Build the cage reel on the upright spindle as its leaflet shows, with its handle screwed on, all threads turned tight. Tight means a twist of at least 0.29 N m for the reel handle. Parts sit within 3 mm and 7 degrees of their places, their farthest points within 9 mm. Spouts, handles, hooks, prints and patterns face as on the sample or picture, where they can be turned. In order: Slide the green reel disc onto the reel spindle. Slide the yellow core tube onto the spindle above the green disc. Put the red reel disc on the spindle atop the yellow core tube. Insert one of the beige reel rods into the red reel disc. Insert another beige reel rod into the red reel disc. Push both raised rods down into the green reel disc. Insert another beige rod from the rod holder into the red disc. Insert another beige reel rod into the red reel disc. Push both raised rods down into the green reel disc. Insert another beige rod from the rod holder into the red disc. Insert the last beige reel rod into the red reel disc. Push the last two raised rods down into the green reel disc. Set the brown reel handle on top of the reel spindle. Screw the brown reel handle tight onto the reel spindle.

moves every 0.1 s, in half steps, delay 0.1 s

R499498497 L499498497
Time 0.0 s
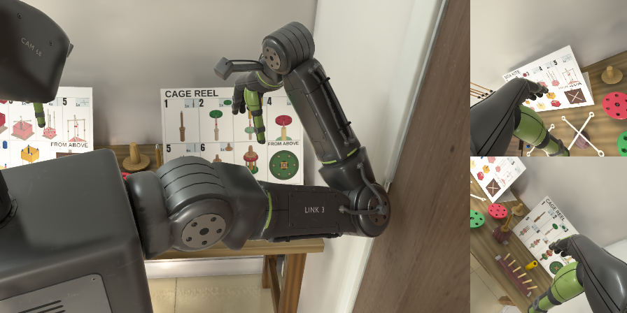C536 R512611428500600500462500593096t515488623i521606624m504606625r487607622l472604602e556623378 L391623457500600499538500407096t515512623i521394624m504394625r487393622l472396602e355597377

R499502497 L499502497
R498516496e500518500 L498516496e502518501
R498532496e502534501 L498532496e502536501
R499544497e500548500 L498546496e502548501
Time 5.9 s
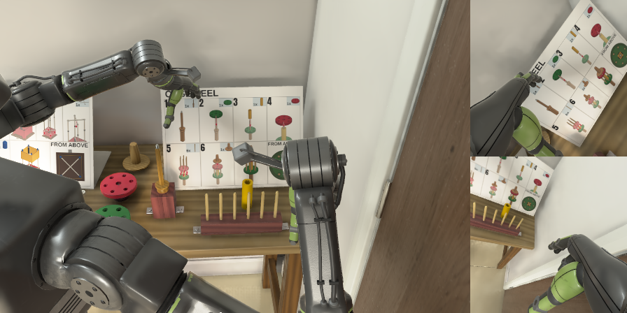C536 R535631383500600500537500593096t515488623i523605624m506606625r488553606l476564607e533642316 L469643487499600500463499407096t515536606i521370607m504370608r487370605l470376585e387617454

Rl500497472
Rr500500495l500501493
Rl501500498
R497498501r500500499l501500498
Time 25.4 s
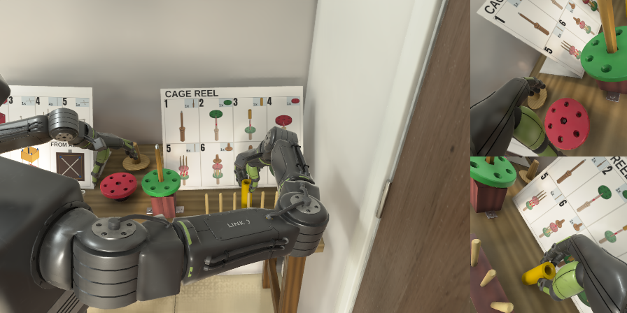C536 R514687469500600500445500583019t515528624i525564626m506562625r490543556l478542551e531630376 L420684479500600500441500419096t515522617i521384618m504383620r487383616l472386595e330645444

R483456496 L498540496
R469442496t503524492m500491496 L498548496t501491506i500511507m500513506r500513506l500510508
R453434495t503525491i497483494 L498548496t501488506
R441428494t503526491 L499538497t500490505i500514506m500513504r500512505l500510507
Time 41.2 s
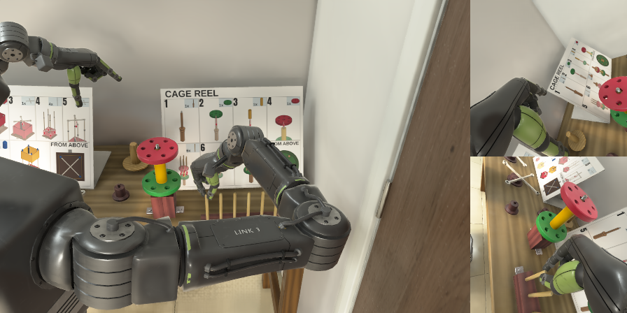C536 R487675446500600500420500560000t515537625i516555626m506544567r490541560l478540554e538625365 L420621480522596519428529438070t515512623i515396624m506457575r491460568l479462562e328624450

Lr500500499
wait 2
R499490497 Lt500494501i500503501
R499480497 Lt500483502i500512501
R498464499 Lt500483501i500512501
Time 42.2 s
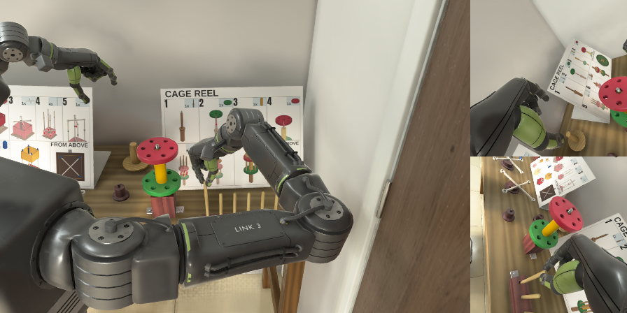C536 R486662446500600500420500560000t515537625i516555626m506544567r490541560l478540554e538621366 L420621480522596519428529438040t515490625i515414626m506457574r490460566l479461560e328624450

R473406508 Lt500490500i500510500
R470404509498502499500 Lt500491500i500512500
R469406506498504499500 Lt500491500i500513500
R469404506 Lt500490500i500512500
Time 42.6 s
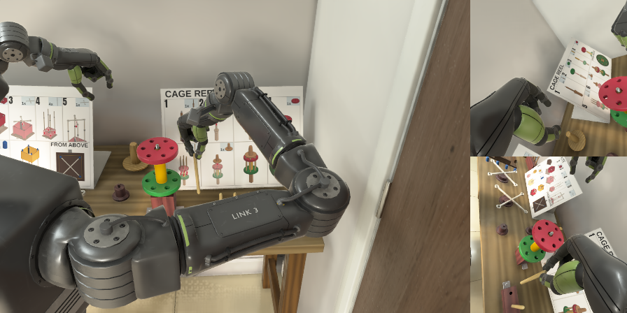C536 R480641448500600500421500561000t515537625i516555626m506544567r490541560l478540554e536612371 L420622480522596519428529438020t515477625i515428626m506457574r490460566l479461560e328624450

R468406507500504500500e483450529 Lt500496499i500506499m500500499r500500499l500499499
R466414508 Lt500496499i500504499m500499500e499500502
R461424507500502500500 Li500505499
R454440510502504501500 Lt500495499i500507499m500500497r500500497l501500498
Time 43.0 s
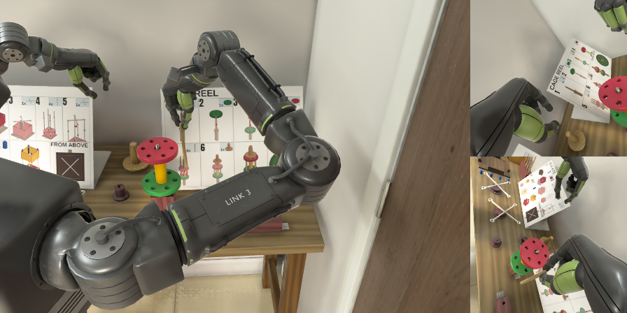C536 R473622450500600499423500563000t515537625i516555626m506544567r490541560l478540554e532602378 L420621480522596519428529438008t515470624i516437625m506456574r490460566l478461559e328624450

R449462514 Lt501500500i500501500m500501500r499500500l501500500
R445480516501502498500 Lt500496499i500503499m500500498r500500499l500500499
R442494514500502500500 Lt500502501i500496501m500500502r500500502l500500502
R448506513500504500500
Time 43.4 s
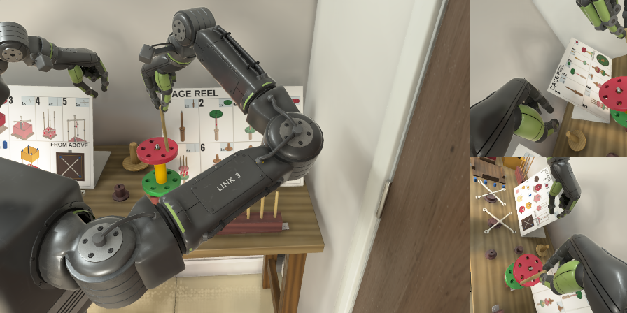C536 R461615453500600500424500565000t515537625i516555626m506544567r490541560l478540554e526596385 L419621480522596519428529438003t515467623i516441624m506456573r490460565l479461558e327624450

R457514510
R469512506 Li499499500
R482508502
R493504500
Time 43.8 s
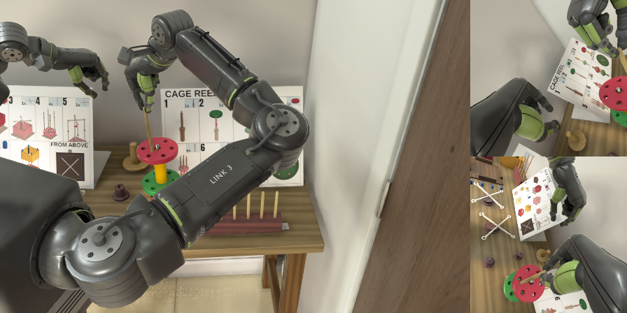C536 R453618456500600500425500566000t515537625i516555626m506544567r490541560l478540554e522595391 L419621480522596519428529438007t515469625i516438625m506456574r490460566l479461560e327624450

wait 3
R499498497
hold
R501498496
hold
R502498497
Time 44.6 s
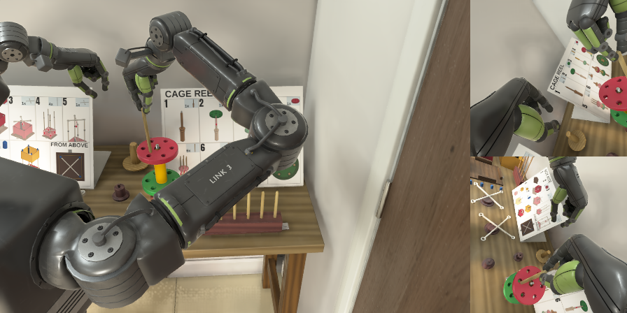C536 R452618456500600500425500566000t515537625i516555626m506544567r490541560l478540554e521596392 L419621480522596519428529438007t515469625i515438625m506456574r490460566l479461560e327624450

hold
hold
R497502498
R493508500
R493514500
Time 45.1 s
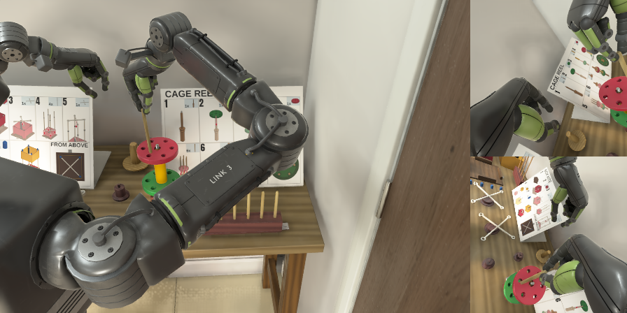C536 R452619456500600500425500566000t515537625i516555626m506544567r490541560l478540554e521596392 L419621480522596519428529438007t515469625i515438625m506456574r490460566l479461560e327624450

R493516500
R498512496
R503508492
R506506492
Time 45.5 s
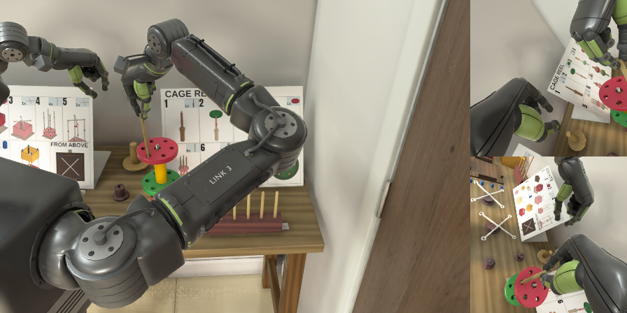C536 R451622456500600500425500566000t515537625i516555626m506544567r490541560l478540554e521597392 L419622480522596519428529438007t515469625i515438625m506456574r490460566l479461560e327624450

R505504493
Rt502508498r500501499l500501499
hold
hold
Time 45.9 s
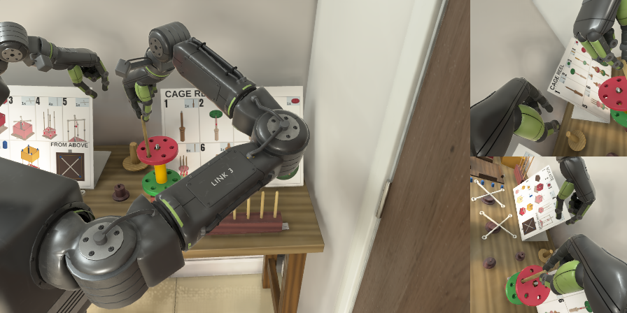C536 R451623455500600500425500566000t515537625i516555626m506544567r490541559l478541554e522598391 L419621480522596519428529438007t515469625i515438625m506456574r490460566l479461560e327624450

Rt501504499i501496499
Rt499500500i500499500r500499501l500499501
Rt500498500i500502500
Rt500496500i499504500
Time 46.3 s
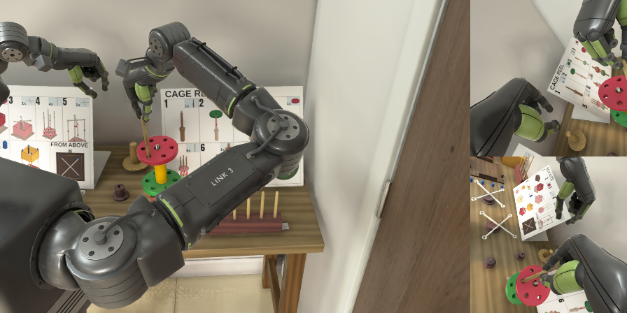C536 R451623455500600500425500566000t515536625i516556626m506544567r490541559l478540554e522598391 L419621480522596519428529438007t515469625i515438625m506456574r490460566l479461560e327624450

Rt500493499i499509499m500500502r500500502l500500501
Rm500499503r500500502l501499502
Rt500497500i499505500m500498504r500499503l501499503
Ri500501500m500499504r500499503l501499503
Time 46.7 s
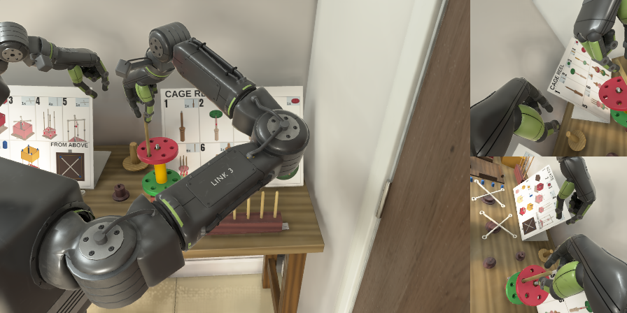C536 R451623455500600500425500566009t515530624i515564625m506543569r490540561l478539556e522598391 L419622480522596519428529438007t515469625i515438625m506456574r490460566l479461560e327624450

R501494496m500500502e502494497
R501488496m500500502r500500502l500500502e499488497
R504480498m500501502
R507474497r500500502
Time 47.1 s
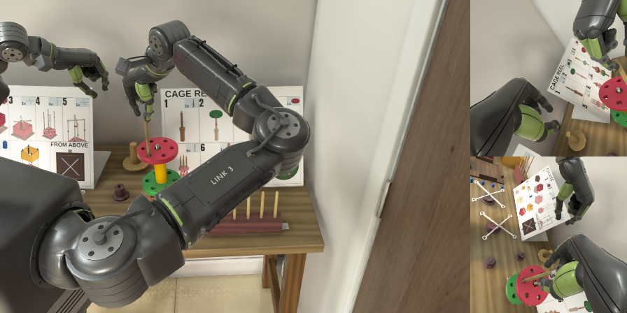C536 R451622455500600500425500566008t515530625i515564625m506542572r490540564l479539558e522597391 L419622480522596519428529438007t515469625i515438625m506456574r490460566l479461560e327624450

R516470494500502500500r500501501l500500501
R533474491
R547486488500502500500
R552502487500502500500m500500501
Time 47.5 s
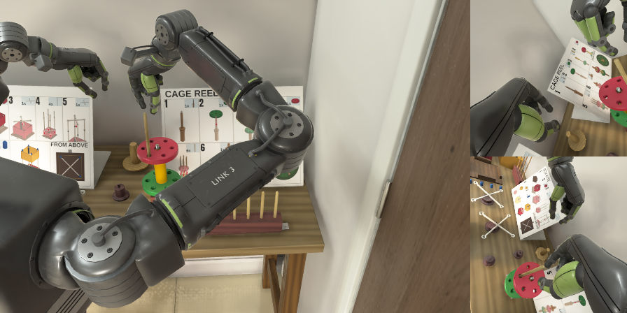C536 R457616454500600500426500567008t515530625i515564625m506543574r491540566l479539560e523595389 L419621480522596519428529438007t515469625i515438625m506456574r490460566l479461560e327624450

R553524486500504500500
R553546486
R552564487500502500500
R552576487500502500500e530538455
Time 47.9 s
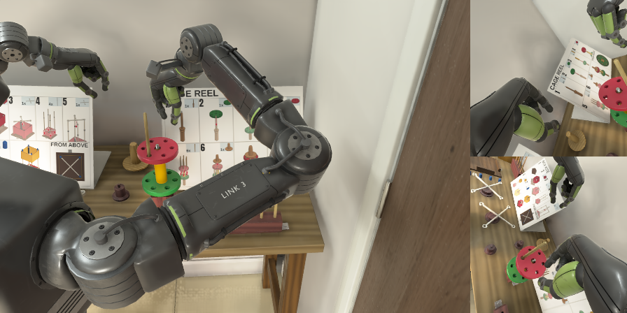C536 R468624452500600500427500568008t515530625i515564625m506543574r491540566l479539560e530600382 L419621480522596519428529438007t515469625i515438625m506456574r490460566l479461560e327624450

R551582486500504500500
R551582486
R552582487500502500500
R552582487500504500500
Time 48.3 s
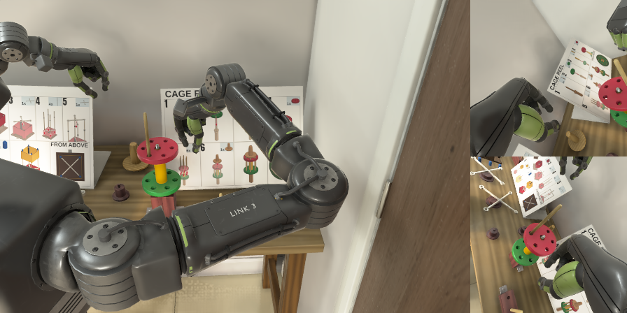C536 R480642449500600500429500570008t515530625i515564625m506543574r491541566l479539560e536609372 L420621480522596519428529438007t515469625i515438625m506456574r490460566l479461560e328624450

R549580488
R547578488500502500500
R544568489500502500500e507520471
R536556490
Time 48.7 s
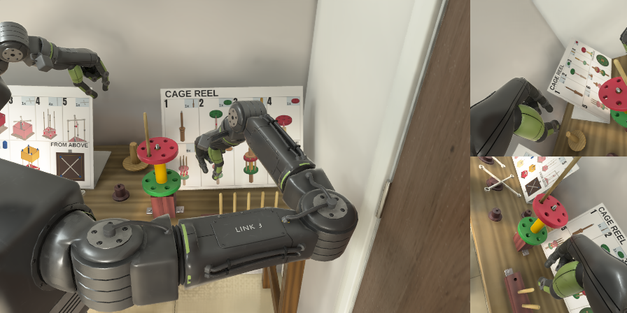C536 R491661447500600499430500572008t515530625i515564625m506543574r491541566l479539560e539618364 L420621480522596519428529438007t515469625i515438625m506456574r490460566l479461560e328624450

R524540492501502498500
R515526496
R507510497
hold
